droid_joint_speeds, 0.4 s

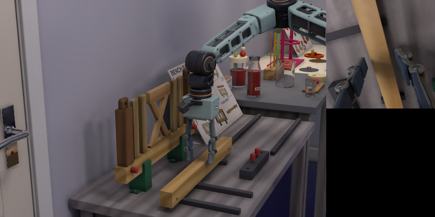R joints 35 75 72 110 99 -68 -22, 471 128 838, 0 0 -100, 100 7 0, 54. Torso joints 383. Base. Camera -190 1494 1419, 48 -83 -28, -87 -50 -2

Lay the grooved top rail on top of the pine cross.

[-0.03, 0.10, -0.08, -0.02, -0.12, 0.04, 0.04, 0.61, 0.003, 0.000, 0.000, 0.000]
